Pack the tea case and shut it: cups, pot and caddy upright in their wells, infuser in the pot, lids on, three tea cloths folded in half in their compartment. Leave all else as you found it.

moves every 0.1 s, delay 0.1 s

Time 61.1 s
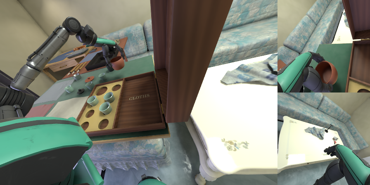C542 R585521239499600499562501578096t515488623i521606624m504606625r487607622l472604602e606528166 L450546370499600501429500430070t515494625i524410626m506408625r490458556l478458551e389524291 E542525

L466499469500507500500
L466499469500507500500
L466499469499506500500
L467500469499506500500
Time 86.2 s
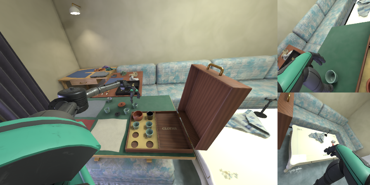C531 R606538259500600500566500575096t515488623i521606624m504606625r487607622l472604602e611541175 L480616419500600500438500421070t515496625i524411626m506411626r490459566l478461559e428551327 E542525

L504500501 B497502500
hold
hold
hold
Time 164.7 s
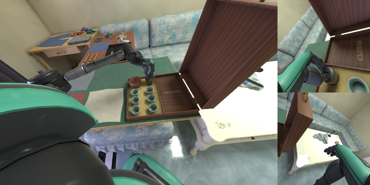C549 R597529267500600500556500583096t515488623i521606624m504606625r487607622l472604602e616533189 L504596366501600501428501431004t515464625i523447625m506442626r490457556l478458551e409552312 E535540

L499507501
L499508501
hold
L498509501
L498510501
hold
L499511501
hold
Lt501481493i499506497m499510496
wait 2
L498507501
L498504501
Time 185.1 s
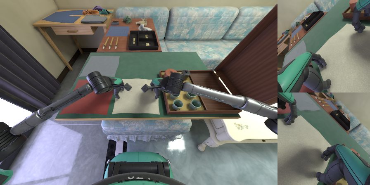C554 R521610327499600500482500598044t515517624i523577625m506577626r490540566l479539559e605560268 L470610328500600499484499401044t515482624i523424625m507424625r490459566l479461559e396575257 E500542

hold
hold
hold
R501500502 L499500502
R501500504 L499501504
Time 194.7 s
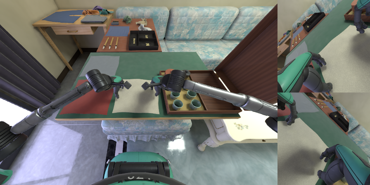C554 R521607329499600501482498598042t514519624i526575627m504576627r490540562l479540556e605560268 L470607330500600501484501401056t515490625i523421625m506418625r490460566l479461559e396575257 E500542

Rr500500502 L500499500
Ri499501499m501500499r500500502
Rt501501500r500500502l500500502
Rr500500502 Lt500501500i500498501
Rt501501500i499499500 Lt500507501i500491502m500495501r499500504l500501502
Rl501499501 Lt500516501i499484501m499486501r499497529l501502516
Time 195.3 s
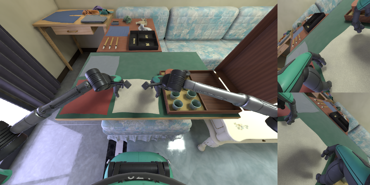C554 R521607329499600501482498598052t515513624i524580626m506580625r490540565l478540559e605559268 L470607330500600501484501401051t515486625i524420625m506420625r490460566l479461559e396575258 E500542

Lt500522499i498478498m498478500r496470552l499488540
Lt500519497i498485498m498479499r497439549l493455546
Li498490498r498438526l493438527
Lr501466505l494453506
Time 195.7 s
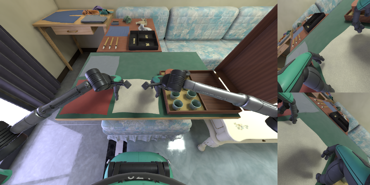C554 R521607329499600501482498598051t515514624i524579626m506580625r490540566l479539560e605559268 L470607330500600501484501401088t515505625i522400626m505403626r488447608l479459589e396575258 E500542

Lr501485498l499476494
Ll500489495
hold
hold
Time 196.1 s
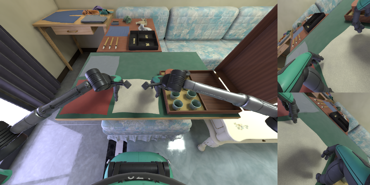C554 R521607329499600501482499598051t515514624i524579626m506580625r490540566l479539560e605559268 L470607330500600501484501401096t515512623i521396625m504394625r487395622l472401605e396575258 E500542

Rt500499500i500502500
Rt500493501i500509501m500505500r500500504l500499501
Rt500484501i499518501m499514501r499503528l501498516
Rt500478499i498519499m498522500r497530552l498511539
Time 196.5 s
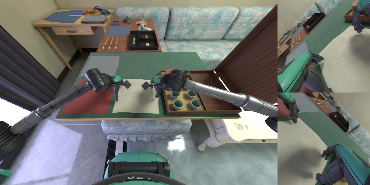C554 R521607329499600501482499598054t515512624i524582626m506581625r490540567l479539560e605559268 L470607330500600501484501401096t515512623i521396625m504394625r487393622l472396602e396575258 E500542

Rt500481498i498517498m498521500r496558549l493544546
Rr498558527l492562527
Rl494549506
Rr501518498l499526494
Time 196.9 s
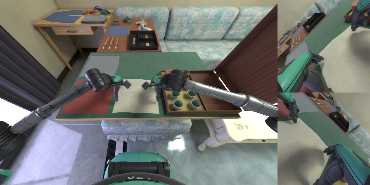C554 R521607329499600501482499598096t515489623i522604624m504605626r487589623l473576610e605559268 L470607330500600501484501401096t515512623i521396625m504394625r487393622l472396602e396575258 E500542

Rl500511495
hold
hold
R499501499 L502501500
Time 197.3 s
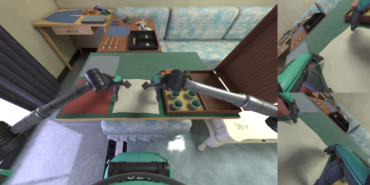C554 R521607329499600501482499598096t515488623i522605624m504606626r488606622l472603603e605559268 L470607330500600501484501401096t515512623i521396625m504394625r487393622l472396602e396575258 E500542

R496504498499500499500 L504504500
R495506497 L505506500499500500500
R496506498 L504506500
R498505498 L503505500
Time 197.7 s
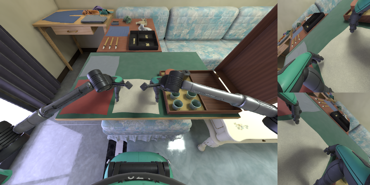C554 R520609328500600500482500598096t515488623i522605624m504606626r488607622l472604602e604560269 L471609330500600500484500401096t515512623i521396625m504394625r487393622l472396602e397576258 E500542

R499504499 L501505500
R500504500 L500504500
R500504500 L500504500
R500503500 L500503500
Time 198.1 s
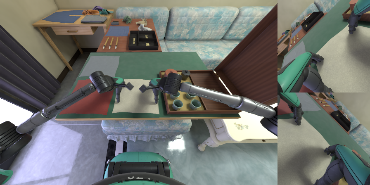C554 R519611328500600500482500598096t515488623i522605624m504606626r488607622l472604602e604561269 L472611330500600500484500401096t515512623i521396625m504394625r487393622l472396602e398577258 E500542

hold
R500501500499500500500
Rm500500499 Lm500499500
hold
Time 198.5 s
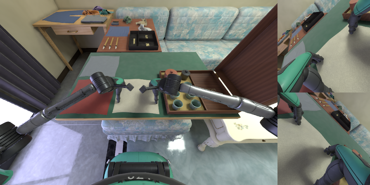C554 R519611328500600500482499598096t515488623i522605624m504606626r488607622l472604602e603562269 L472611330500600501484501401096t515512623i521396625m504394625r487393622l472396602e398577258 E500542

hold
Lm501499500
hold
Rt501499500m501500501
hold
Lm500498500
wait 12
Rt500503501i499498501m501497500r500498500l500498501
Rm501496500
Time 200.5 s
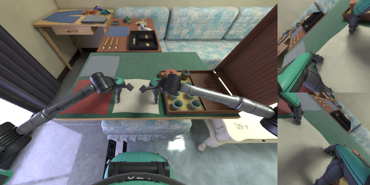C554 R519611328500600500482500598096t515487623i522605624m504607625r488607622l472604602e603562269 L472611330500600501484501401096t515512623i521396625m504394625r487393622l472396602e398577258 E500542

Ri500496501m500498500r500499500l500500501
R500500500t500503501r500496500l500498502
Rt500512503i500493502m500497501r500494500l501496503
Rt500521504i500490502m500493501r500494500 Lm500498500
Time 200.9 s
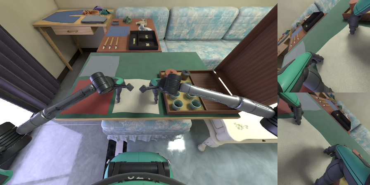C554 R519611328500600500482500598096t515489624i521601625m504606625r488604622l472603603e603561269 L472611330500600501484501401096t515512623i521396625m504394625r487393622l472396602e398577258 E500542

Rt500524504i499487502m500492501r500496500l500497502 Lm500498500
Rt501526502i500487501m500492500 Lm500498501
Rt501520501m500495500r500497500l500499501
Rt501514500i500496500r500497500l500498501
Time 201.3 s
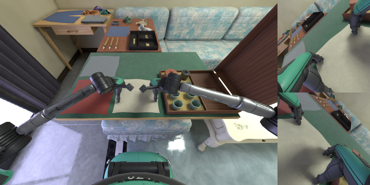C554 R519611328500600499482501598074t515504627i521589627m504598626r488598622l472597606e604561269 L472611330500600501484501401096t515512623i521396625m504393625r487393622l472396602e398577258 E500542

Rt501508499i500499499m500498500r500496500l500497501
Rt501505499i500501499l500498501
Rt501510499i500498499m500497500r500497500l500498501
Rt501509499m500497500r500496500l500497501 Lm501498499
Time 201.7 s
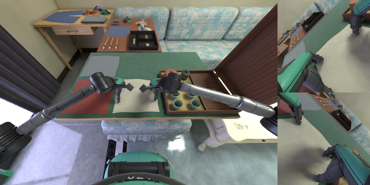C554 R519611328500600499482501598066t515509627i521585627m504595626r488594621l472595607e604561269 L472611330500600501484501401096t515512623i521396625m504393626r487393622l472396602e398577258 E500542

Rt501507499i500499500r500496500
Rt501504499m500498500r500496500l500496501
Rt501502499i500501499r500497500
Rt500499499i500503499r500499500l500499500
